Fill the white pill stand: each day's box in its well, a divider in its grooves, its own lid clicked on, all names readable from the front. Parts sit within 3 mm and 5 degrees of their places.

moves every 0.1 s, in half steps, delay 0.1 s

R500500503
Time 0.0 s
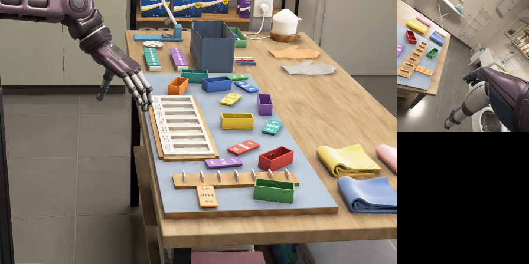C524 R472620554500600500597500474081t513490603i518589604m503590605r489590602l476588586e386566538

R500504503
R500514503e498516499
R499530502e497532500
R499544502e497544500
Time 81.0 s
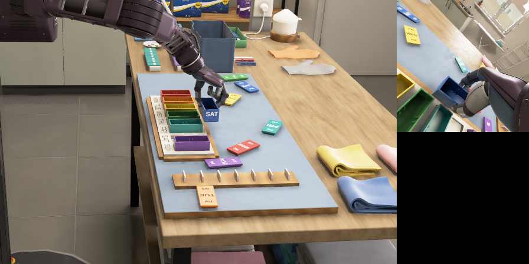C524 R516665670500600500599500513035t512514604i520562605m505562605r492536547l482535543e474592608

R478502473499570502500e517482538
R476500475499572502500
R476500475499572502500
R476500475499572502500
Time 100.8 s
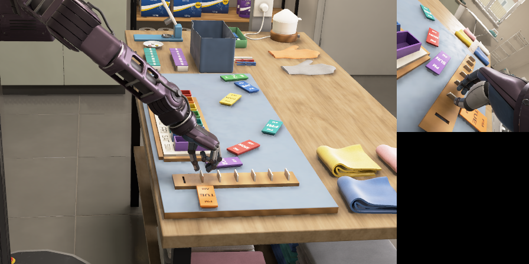C524 R513678600500600500599500516014t513526605i520553605m506552605r491534555l482533550e445590576

R499518502e499520502
R499516502e494522498
R499510502e500516500
hold
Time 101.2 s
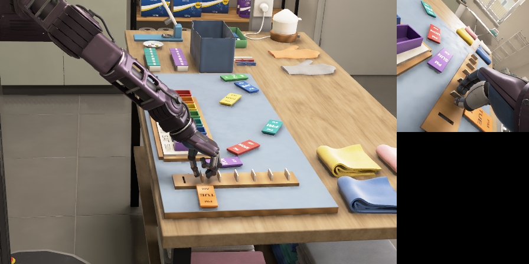C524 R513682600500600500599500516014t513526605i520553605m506552605r491534555l482533550e445593576

hold
Rt500506500i500494500m500495500
hold
Rt500506500i500494500m500495500
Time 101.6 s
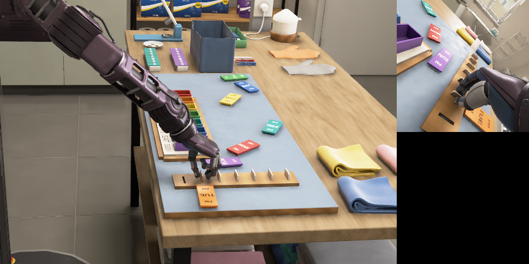C524 R514682600500600500599500516009t513529605i520550606m506550605r491534555l482533550e445593576

Rt500506500i500494500m500494500
Rt500501500i500494500m500494500
Rt500504498i499498499m499499499
Rt501508497i498497498m499499498r500500498l501500498
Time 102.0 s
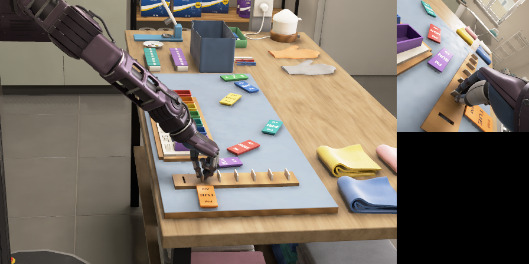C524 R513682600500600500599500516002t512531606i521544606m506545606r491534555l482533550e445593576

Ri499500498
Ri500500499r500500497
Rl500500498
hold
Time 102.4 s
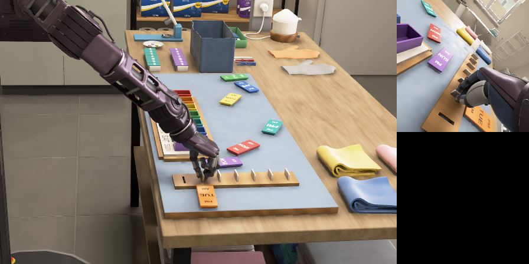C524 R513682600500600500599500516001t512532605i520546606m505546605r491534553l482533548e445593576

Ri499496499r500500498
Rl500501499
hold
R499498502
Rr500501499l500500499
R499498502
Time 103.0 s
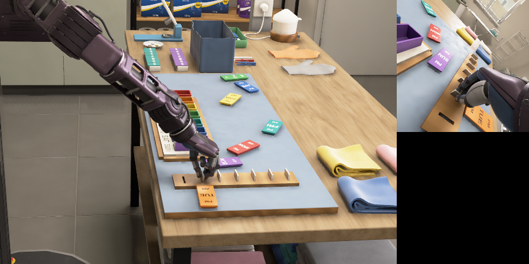C524 R513682600500600500599500516001t513533605i520545606m505546605r492534551l482534546e445593576

hold
R500498503
hold
R499492502
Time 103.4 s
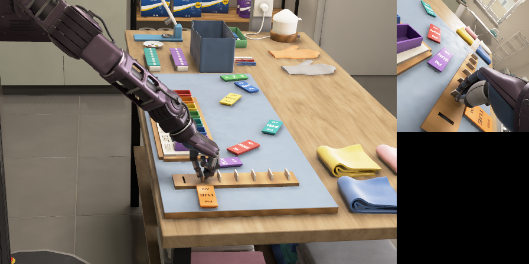C524 R513682600500600500599500516001t512533605i520545606m505546605r492535550l482534545e445593576

R499478502
R497464510e480496490
R494450525e472500484
R488448553e474502488
